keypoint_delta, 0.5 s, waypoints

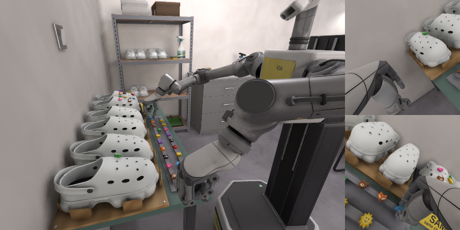R -134 410 956, -2 100 -1, -97 -2 -25, 5, tips 16 35 135, 17 64 136, 7 47 80, -11 44 71. L 50 322 285, -1 100 -1, 97 1 26, 15, tips 15 -29 135, 17 -72 135, 7 -47 81, -11 -44 71. Camera 430, 0 39 92, 100 1 0

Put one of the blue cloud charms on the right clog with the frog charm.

R503468482495501499504501501t501513496i502487495m500500493r500500494 L500500500504500501495500499t500500500i500500500m500500500r500500500
